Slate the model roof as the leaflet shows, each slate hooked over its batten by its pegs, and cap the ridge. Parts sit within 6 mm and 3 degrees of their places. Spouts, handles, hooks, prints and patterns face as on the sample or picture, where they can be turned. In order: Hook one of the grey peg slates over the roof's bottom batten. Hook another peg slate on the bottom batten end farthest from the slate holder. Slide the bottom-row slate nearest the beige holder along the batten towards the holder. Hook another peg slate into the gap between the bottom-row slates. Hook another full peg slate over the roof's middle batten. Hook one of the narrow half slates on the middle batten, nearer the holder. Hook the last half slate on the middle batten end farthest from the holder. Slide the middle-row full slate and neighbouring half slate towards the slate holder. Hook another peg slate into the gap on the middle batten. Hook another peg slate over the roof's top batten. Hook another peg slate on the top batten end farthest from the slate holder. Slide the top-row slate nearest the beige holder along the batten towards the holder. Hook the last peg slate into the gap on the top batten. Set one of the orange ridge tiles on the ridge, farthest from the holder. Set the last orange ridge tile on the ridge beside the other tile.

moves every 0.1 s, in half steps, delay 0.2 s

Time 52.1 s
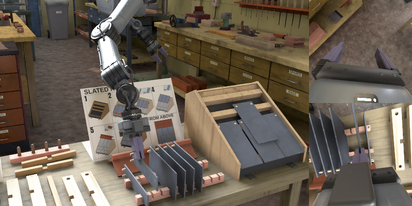C520 R489633504519588457409499458004e452551601 L520628838566574488456525414094e415530843

R532404516507502493500e501500498
R560430529512502489500
R584464543520504484500
R600488552524506482500
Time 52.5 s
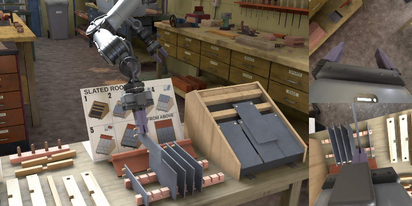C520 R493611506522589460409504459004e447548602 L520628838566574488456525414094e415530843

R605494556525504480500e535510482
R605496556525504480500
R603494555522506481500e534508484
R603494555522506481500e525496483
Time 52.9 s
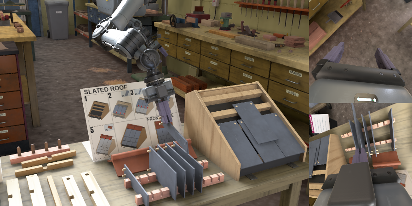C520 R515608518533591475409523465004e454550598 L520628838566574488456525414094e415530843

R600496555525504480500e520490480
R601494553525504480500e525492480
R603492555523504479500e525494483
R603492555523506479500e533506490
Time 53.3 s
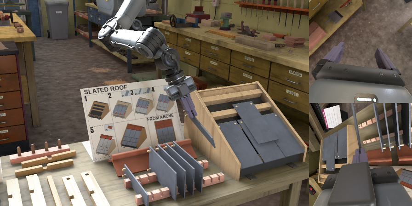C520 R537607530545589489412541475004e460550594 L520629838566574488456525414094e415530843

R598494554522506481500e536510492
R591498551523506479500e533514497
R574508548526508479500e528524508
R551520543529510478500
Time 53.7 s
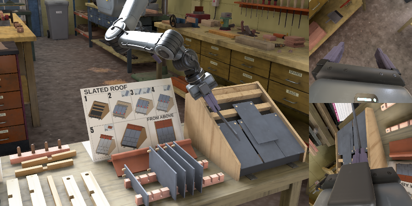C520 R560606542557582502419557487004e467550591 L520628838566574488456525414094e415530843

R528528537529512478500
R514532530525514480500
R505530525523512484500
R502522518516508486500
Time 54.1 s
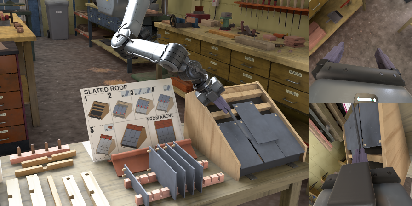C520 R570611551570570513429570507004e472557595 L520628838566574488456525414094e415530843

hold
hold
hold
hold
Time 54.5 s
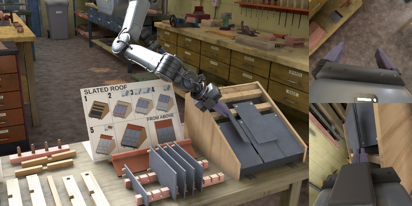C520 R570615554576563515435574517004e472562600 L520628838566574488456525414094e415530843

R500508504500500500509
R499516509
R496520509501498503500
R493518507498496506500
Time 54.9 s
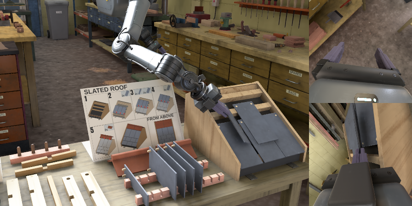C520 R570616555576563515435574517004e472562600 L520629838566574488456525414094e415530843

R491518506496494509500
R487522509495494511509
R489520510496496509509
R493512507498498506509
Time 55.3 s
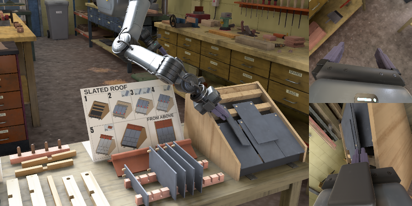C520 R569619555573566516432572514007e473562600 L520629838566574488456525414094e415530843

R497508505498498503509
hold
R498502503499498502509
R498502503501498503510
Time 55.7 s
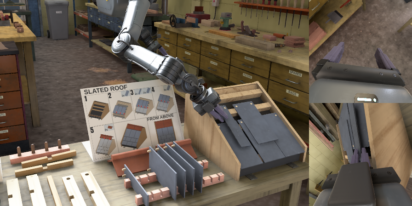C520 R569621556571568516430570513010e472562600 L520629838566574488456525414094e415530843

R499502502502500501505
R498502503499498502500
R494502501495492511500
R491498496490486522500
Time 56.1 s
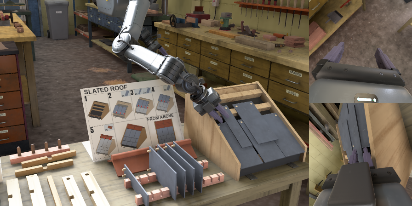C520 R569621556571569516430570512020e472562600 L520629838566574488456525414094e415530843

R488488492487484527500
R496476488487484527500e516448449
R501458484491486521500e513438447
R496444476493490515500e508444458
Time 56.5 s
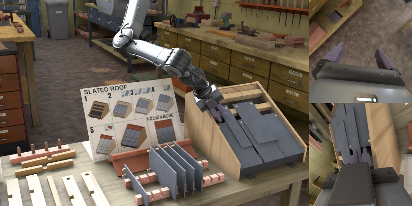C520 R567619555557580517419558500015e474557594 L520629838566574488456525414094e415530843

R463462464488494511500
R429490452481496511500
R408508448479494510500
R407510445479494510500
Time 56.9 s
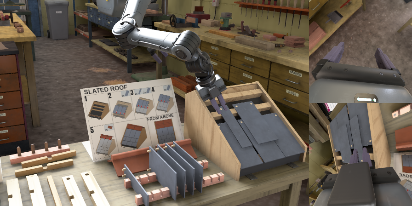C520 R562611548547588513413548489015e475546585 L520628838566574488456525414094e415530843

R411510443479496510500e455488511
R412512445477496509500e455492514
R409512446476496511500e455488514
R409510446478494512500e459492516
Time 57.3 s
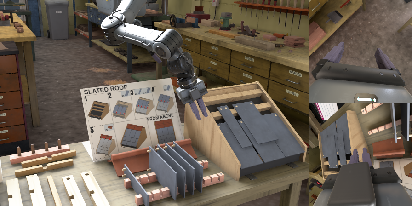C520 R542613536539592500410538479015e464542587 L520628838566574488456525414094e415530843

R410510444479494510500e467506522
R410510444479496510500e471516526
R409512446478496512500e476522530
R409510446476496511500e479526532
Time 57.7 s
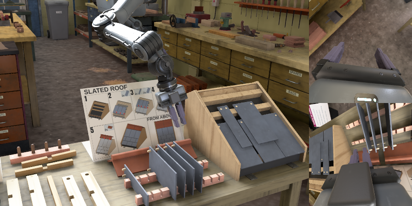C520 R521615524532594486409527469015e455541590 L520628838566574488456525414094e415530843

R410510444477496509500e482524531
R410512447479496510500e484516525
R410512447478494512500e484514521
R415518447479494510500e488512518
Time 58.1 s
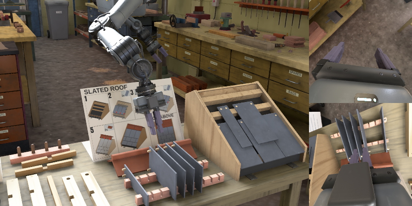C520 R501617512526592471408514463015e451546597 L520628838566574488456525414094e415530843

R430544457483496508500e499514513
R449566469487498506500e508514505
R475584484491500503500
R494588494
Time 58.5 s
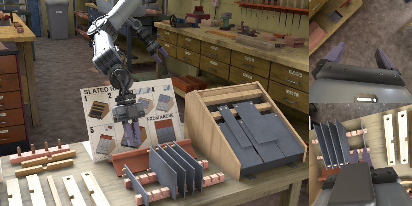C520 R484625502520589460409502458015e449548600 L520629838566574488456525414094e415530843

R503580499
R503566499
R502550501
R502536501
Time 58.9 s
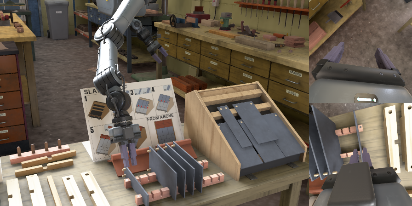C520 R481643500520588457409500459015e455552599 L520628838566574488456525414094e415530843

R501520498
hold
R500500500
hold
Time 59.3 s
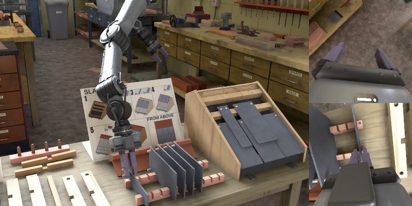C520 R482649500520588457409500459015e461554597 L520628838566574488456525414094e415530843

R499500502500500500484
hold
hold
hold
hold
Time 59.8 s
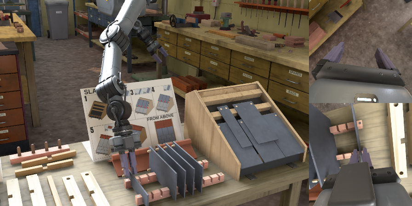C520 R481649500519588457409500459015e461554597 L520629838566574488456525414094e415530843

R500500500
R500496500
R500476500
R501450498
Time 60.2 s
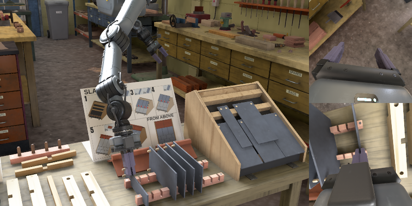C520 R482649500520588457409500458004e461554597 L520628838566574488456525414094e415530843

R499424497500498500500
R500406500
R501396498495500497500
R504392498492500495500
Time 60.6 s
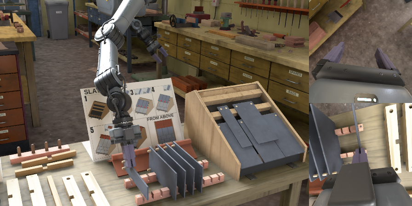C520 R482639500519588457409500458004e454552599 L520628838566574488456525414094e415530843

R514396504490500493500e465492525
R530404510491500492500e485512526
R558434525501502491500e506522513
R584466540510502492500
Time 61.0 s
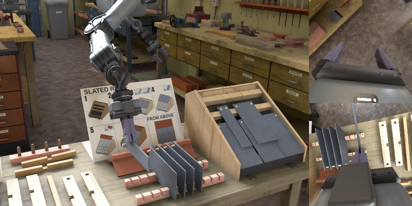C520 R483616501522585453409500458004e444548604 L520629838566574488456525414094e415530843

R598486547514502493500
R599496550517502492500
R599500550517502492500
R599500550517502492500e540506478
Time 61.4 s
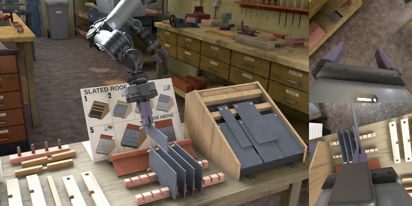C520 R499606508526586456409507460004e448552605 L520628838566574488456525414094e415530843

R599500550517502492500
R599500550518502495500e541500474
R599498550519502493500e536490466
R597496549517502492500e528472461
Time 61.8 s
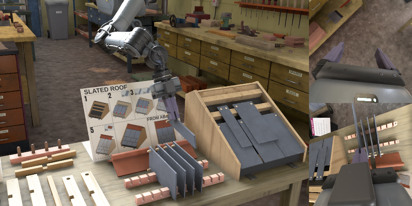C520 R521606520530590467409518464004e456555601 L520628838566574488456525414094e415530843

R596498550517502492500e531474463
R598498551517502492500e539478466
R598498551517504492500e547484468
R597498549516504494500e550482470
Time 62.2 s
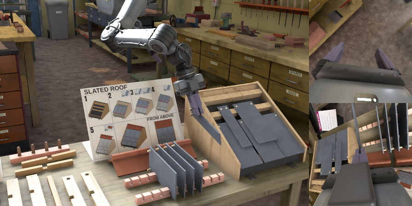C520 R543606531534592479409527468004e464550593 L520629838566574488456525414094e415530843

R596498550516502494500e556484472
R598496551517502492500e559488479
R598496551517502492500e560484477
R597496549517502492500e564486482
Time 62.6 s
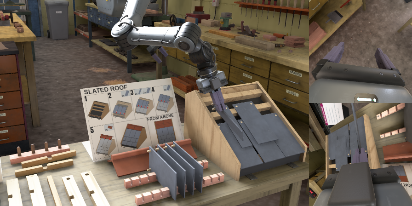C520 R564606542538592490410535474004e475547586 L520628838566574488456525414094e415530843

R597496549517502492500e569496492
R598496551517502492500
R598496551517502492500
R597496549517504492500
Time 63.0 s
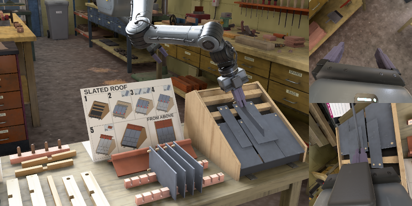C520 R586605553543590502412543481004e490544583 L520628838566574488456525414094e415530843

R594498549517504492500
R587502549518504490500
R567512543518510483500
R543522537516514475500
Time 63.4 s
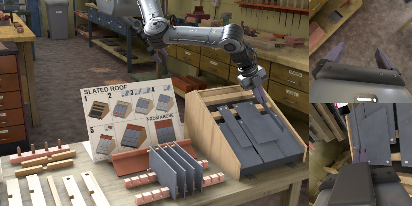C520 R608605564548587512414550490004e507545584 L520629838566574488456525414094e415530843

R519534534516516472500
R507534526514518471500
R501530520513518473500
R499524516510514478500
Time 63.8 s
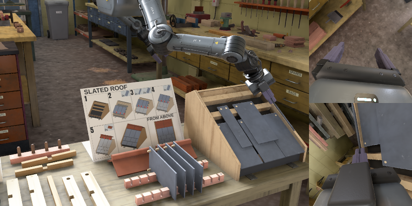C520 R619610573563576518423563505004e508554591 L520629838566574488456525414094e415530843

R499514509504508486500
hold
hold
hold
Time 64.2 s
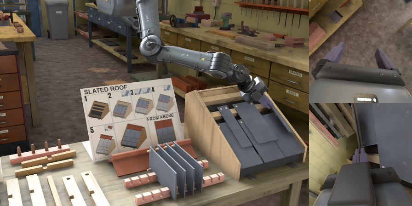C520 R619615577576563516435574517004e500564599 L520628838566574488456525414094e415530843

hold
hold
R500502500
hold
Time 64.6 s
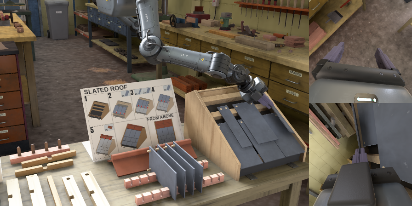C520 R619615577576563516435574517004e500564599 L520629838566574488456525414094e415530843

hold
R500498500
hold
R499502502500500500509
R498510506
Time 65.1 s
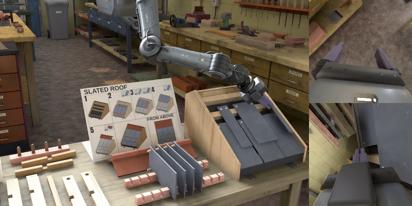C520 R619615577576563516435574517004e500564599 L520628838566574488456525414094e415530843

R497516508499500502500
R494518506497496505500
R492518505495494508500
R490522508494492513509
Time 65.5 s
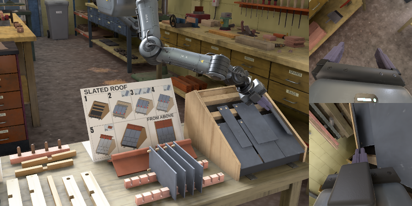C520 R618618578575564516434574516004e500565600 L520628838566574488456525414094e415530843

R488522511495492511509
R492516509497496508509
R493512507498498506509
R497508505500498504509
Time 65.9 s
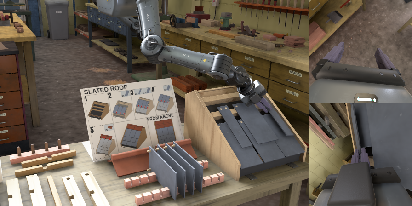C520 R617620578571568517430570511009e501563599 L520629838566574488456525414094e415530843

hold
R498504503499498502509
hold
hold
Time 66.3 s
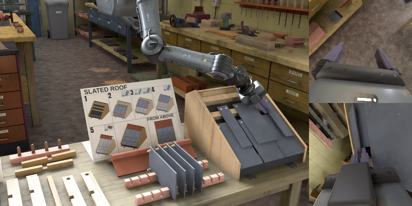C520 R617621579570569517429569511011e501563598 L520629838566574488456525414094e415530843

R500502500502500501510
R500502500502500501505
R494502501497496508500
R491498499491488518500
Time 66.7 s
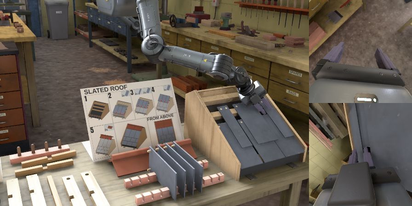C520 R617621578570570517428569511021e502563598 L520629838566574488456525414094e415530843

R484496495488482526500
R480498490487482527500
R476500485489486524500
R465500480494492517500
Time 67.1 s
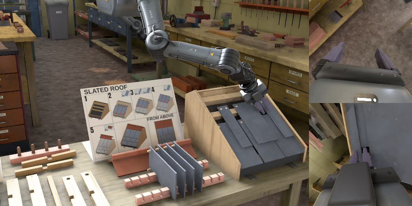C520 R615621578558580518419559499016e506558594 L520629838566574488456525414094e415530843

R456500479496494509500
R452502479497496505500
R454502480498498503500
R453502481500498504500
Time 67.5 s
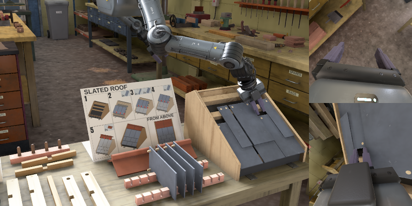C520 R607621573547586517413549491016e507552590 L520629838566574488456525414094e415530843

R455502481500498504500
R461502482498498503500
R472502489499498502500
R489500495
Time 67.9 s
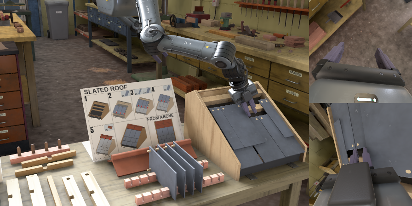C520 R597621569545588517412547489016e501552588 L520629838566574488456525414094e415530843

hold
hold
R503498499
R507494500
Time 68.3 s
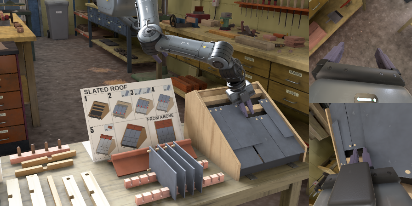C520 R595621568545588517412547489016e498552588 L520628838566574488456525414094e415530843

R512478493498498503500
R510460485496496507500
R487454468491496506500
R457462456486496507500e469460470
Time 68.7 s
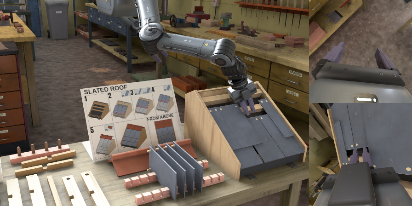C520 R597618567543589516412545488016e500550587 L520628838566574488456525414094e415530843

R429486452482496510500e447466475
R416504446477496509500e435482489
R410514444476494508500
R407514445476494508500
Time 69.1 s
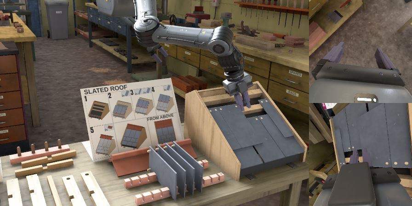C520 R586612557537593507409537480016e495543581 L520629838566574488456525414094e415530843

R407512445476496508500e432502509
R408512443476496508500e435502513
R410512444475494510500e438508519
R410510444475494510500e440522530
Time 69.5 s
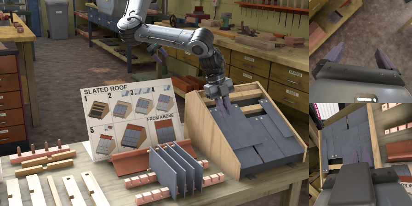C520 R565614545531595491408527470016e479542582 L520629838566574488456525414094e415530843

R408512443476496508500e442530539
R408512443476496508500e445528541
R409512446475496510500e448526543
R413514446475496510500e454528546
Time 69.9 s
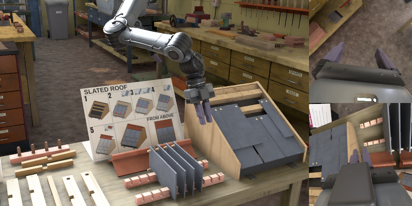C520 R545617532525593474408515463016e466546588 L520628838566574488456525414094e415530843

R427534455480496509500e466528542
R445554467485498505500
R471564482492498502500
R492564495
